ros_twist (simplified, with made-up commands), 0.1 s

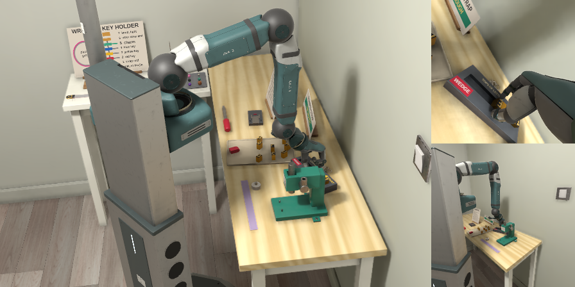R 479 -205 45, -2 -12 -99, 95 -31 1, 16, tips 15 25 125, 15 69 126, 7 43 72. Base. Camera -763 -1200 1275, 52 64 -57, 74 -67 -7

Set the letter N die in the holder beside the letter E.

twist: {linear: {x: 0.001, y: 0.031, z: 0.055}, angular: {x: 0.00, y: 0.00, z: 0.05}}
gripper: {position: 0.016}
thumb: {thumb_x: 0.000, thumb_y: 0.000, thumb_z: 0.000}
index: {index_x: 0.001, index_y: -0.010, index_z: 0.000}
middle: {middle_x: 0.000, middle_y: 0.000, middle_z: 0.000}
cmd_vel: {linear: {x: 0.000, y: 0.000}, angular: {z: 0.00}}
